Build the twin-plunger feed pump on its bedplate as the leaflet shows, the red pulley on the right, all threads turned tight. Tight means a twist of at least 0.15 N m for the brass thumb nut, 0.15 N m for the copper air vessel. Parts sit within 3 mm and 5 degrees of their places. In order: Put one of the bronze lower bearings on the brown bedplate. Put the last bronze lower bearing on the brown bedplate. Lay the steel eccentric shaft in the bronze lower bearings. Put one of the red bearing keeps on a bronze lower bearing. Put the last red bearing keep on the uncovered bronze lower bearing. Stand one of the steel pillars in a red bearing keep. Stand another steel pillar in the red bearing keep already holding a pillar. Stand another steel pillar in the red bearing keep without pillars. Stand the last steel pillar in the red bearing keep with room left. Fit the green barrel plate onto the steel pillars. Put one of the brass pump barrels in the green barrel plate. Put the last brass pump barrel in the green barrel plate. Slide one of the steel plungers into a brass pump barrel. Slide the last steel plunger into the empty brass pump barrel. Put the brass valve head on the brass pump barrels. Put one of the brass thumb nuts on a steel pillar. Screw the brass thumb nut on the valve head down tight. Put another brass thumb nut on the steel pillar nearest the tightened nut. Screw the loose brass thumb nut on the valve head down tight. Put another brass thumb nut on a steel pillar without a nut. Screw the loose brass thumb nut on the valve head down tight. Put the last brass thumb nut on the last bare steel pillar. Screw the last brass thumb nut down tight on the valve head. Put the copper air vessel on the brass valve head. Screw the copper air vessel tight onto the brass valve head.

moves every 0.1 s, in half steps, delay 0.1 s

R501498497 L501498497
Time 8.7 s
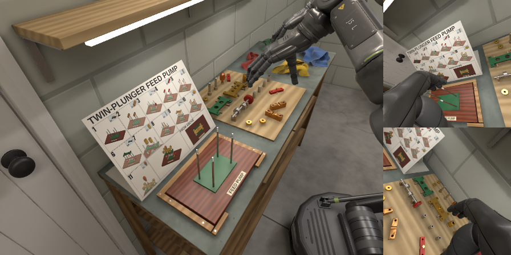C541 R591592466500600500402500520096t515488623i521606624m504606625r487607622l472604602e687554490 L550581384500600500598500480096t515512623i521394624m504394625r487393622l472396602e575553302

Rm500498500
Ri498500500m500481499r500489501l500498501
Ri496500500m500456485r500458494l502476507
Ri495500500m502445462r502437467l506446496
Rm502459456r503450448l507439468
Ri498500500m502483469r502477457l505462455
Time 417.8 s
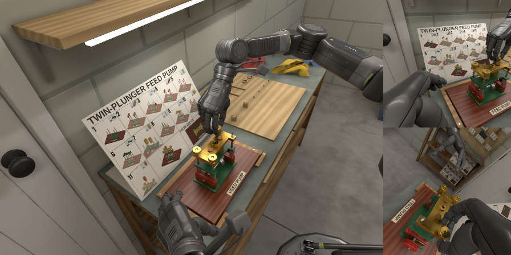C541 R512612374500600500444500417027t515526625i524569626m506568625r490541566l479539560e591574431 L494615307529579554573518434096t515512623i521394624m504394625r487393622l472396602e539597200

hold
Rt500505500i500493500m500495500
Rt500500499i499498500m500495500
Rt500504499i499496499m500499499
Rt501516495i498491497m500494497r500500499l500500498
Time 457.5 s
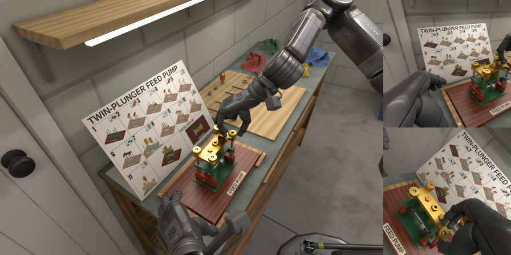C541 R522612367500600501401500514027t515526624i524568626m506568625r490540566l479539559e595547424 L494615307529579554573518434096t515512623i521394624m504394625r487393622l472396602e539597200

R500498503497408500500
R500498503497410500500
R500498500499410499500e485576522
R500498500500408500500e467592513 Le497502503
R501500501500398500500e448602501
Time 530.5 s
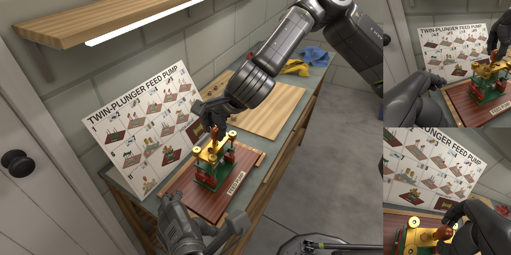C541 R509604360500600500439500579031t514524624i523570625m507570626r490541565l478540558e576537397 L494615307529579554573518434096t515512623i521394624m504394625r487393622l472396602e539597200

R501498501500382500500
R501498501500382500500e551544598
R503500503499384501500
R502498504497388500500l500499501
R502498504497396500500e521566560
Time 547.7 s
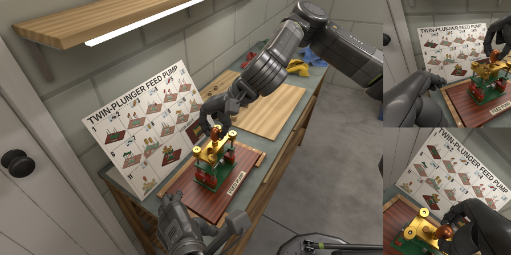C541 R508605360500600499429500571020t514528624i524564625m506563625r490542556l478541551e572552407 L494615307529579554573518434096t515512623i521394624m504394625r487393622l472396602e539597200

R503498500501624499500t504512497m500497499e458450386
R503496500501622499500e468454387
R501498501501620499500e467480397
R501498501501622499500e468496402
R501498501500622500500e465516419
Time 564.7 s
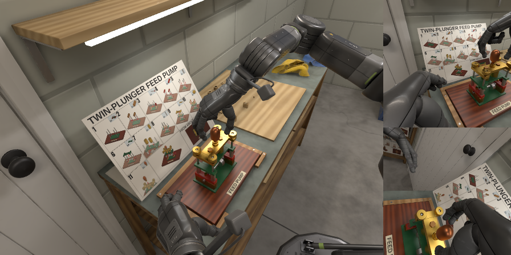C541 R509605359500600500401500486050t514515624i524579625m506579625r490539564l479539559e583565424 L494615307529579554573518434096t515512623i521394624m504394625r487393622l472396602e539597200

R504454501i499500500r500501501
R506434503
R526430513500508500500r500500501e521462501
R552444526500522500500e539466514
R580464543500532500500e558476529
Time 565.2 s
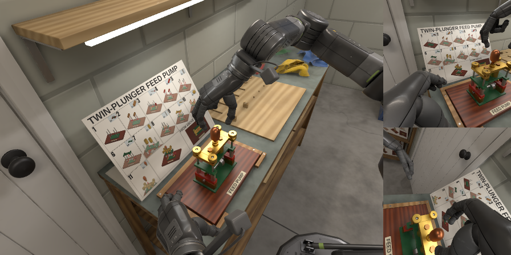C541 R511593360500600500401500489050t514515624i523580625m506579625r490540566l478539560e587559424 L494615307529579554573518434096t515512623i521394624m504394625r487393622l472396602e539597200

R594484551500538500500e565490535
R600496557500542500500e571496538
R603502557500544500500e572500537
R603500557499542499500e574502532
R601500555500540497500e572504528
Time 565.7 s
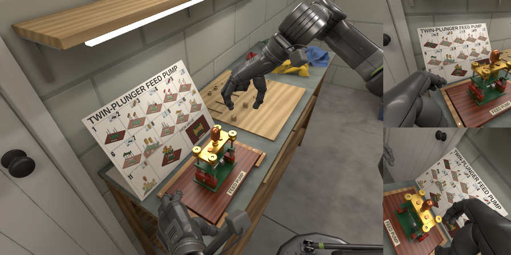C541 R533590373499600500402499522050t514515624i523579625m506579625r490540566l478539560e604558433 L494615307529579554573518434096t515512623i521394624m504394625r487393622l472396602e539597200

R587500547500536497500
R568500535501528499500
R541500521501516499500
hold
hold
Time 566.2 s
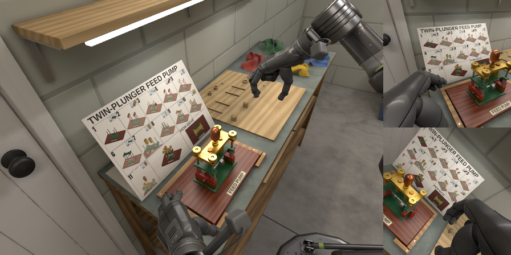C541 R550591382499600500410499544050t514515624i523579625m506579625r490540566l478539560e614559437 L494615307529579554573518434096t515512623i521394624m504394625r487393622l472396602e539597200

R501498499
hold
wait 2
R501496499
hold
hold
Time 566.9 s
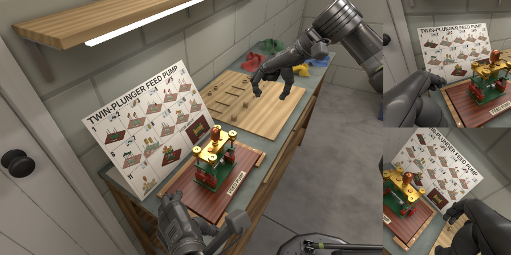C541 R550591382500600500410500544050t514515624i523579625m506579625r490540566l478539560e614559436 L494615307529579554573518434096t515512623i521394624m504394625r487393622l472396602e539597200

R503498500
hold
hold
hold
hold
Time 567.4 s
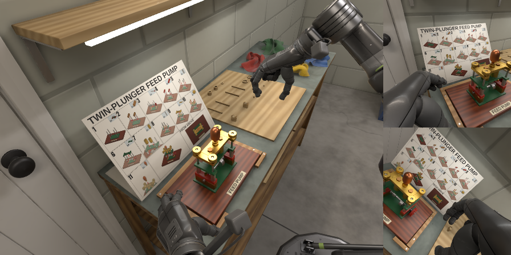C541 R550590382500600500410500544050t514515624i523579625m506579625r490540566l478539560e613559436 L494615307529579554573518434096t515512623i521394624m504394625r487393622l472396602e539597200

hold
hold
hold
hold
hold
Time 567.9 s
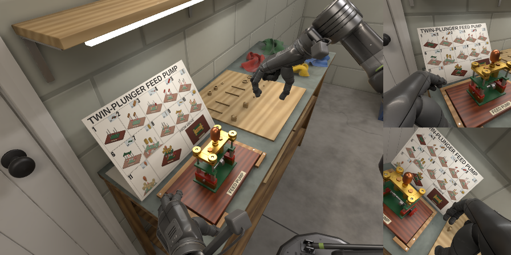C541 R550590382500600500410500544050t514515624i523579625m506579625r490540566l478539560e613559436 L494615307529579554573518434096t515512623i521394624m504394625r487393622l472396602e539597200

done
